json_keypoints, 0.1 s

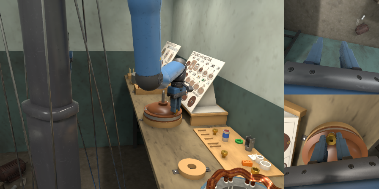R 476 -193 86, 1 0 -100, -96 27 -1, 23. L 348 458 216, 18 18 -97, -67 74 1, 40. Base. Camera -521 -591 515, 81 49 -32, 52 -85 2
{"right": {"points": [475.5, -193.5, 205.9, 497.2, -198.8, 86.0, 455.5, -187.3, 85.8]}, "left": {"points": [326.2, 437.3, 332.1, 328.2, 480.6, 216.2, 368.6, 436.4, 215.9]}, "base": [0.0, 0.0, 0.000]}

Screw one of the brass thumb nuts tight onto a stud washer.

{"right": {"points": [473.8, -193.8, 206.3, 486.3, -206.8, 86.4, 461.2, -181.7, 86.3]}, "left": {"points": [325.2, 436.6, 332.7, 327.2, 479.9, 216.9, 367.6, 435.7, 216.5]}, "base": [-0.2, 0.1, 0.000]}
